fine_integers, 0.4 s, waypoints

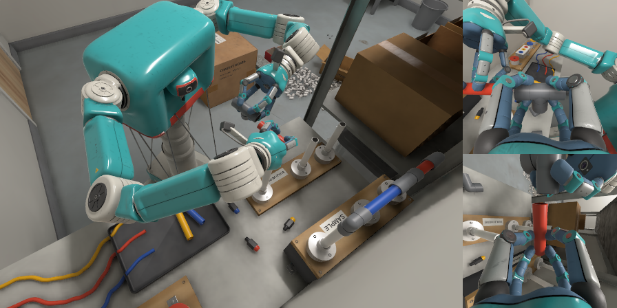R 538 -184 1137, 7 85 -52, 84 23 49, 25, tips 0 -19 123, 19 0 122, 0 19 122, -19 0 122. L 437 -152 1156, -20 -92 -32, -63 -13 77, 33, tips 0 21 121, 22 0 121, 0 -25 122, -25 0 122. Base. Camera 606 -535 1580, -26 49 -83, 86 50 3
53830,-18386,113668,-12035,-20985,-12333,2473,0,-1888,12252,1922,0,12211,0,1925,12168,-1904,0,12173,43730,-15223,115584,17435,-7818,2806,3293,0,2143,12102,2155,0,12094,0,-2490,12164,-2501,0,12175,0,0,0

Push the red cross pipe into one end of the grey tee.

53618,-18355,113819,-12009,-21034,-12358,931,0,-819,11790,625,-200,11612,0,824,11668,-707,-200,11673,43684,-15178,115704,17416,-7846,2846,1820,0,-704,10207,-1646,-200,9371,0,1682,8946,1697,-200,8878,-11,0,0
